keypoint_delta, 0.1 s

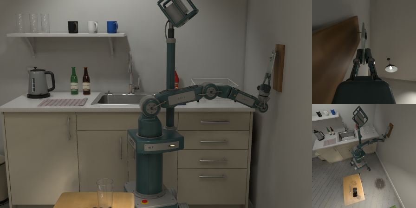R 684 293 2214, 16 -99 0, -99 -16 -2, 6. Base. Camera 810, 0 21 98, 100 0 0

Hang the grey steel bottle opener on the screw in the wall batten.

R502501500494499500505500500
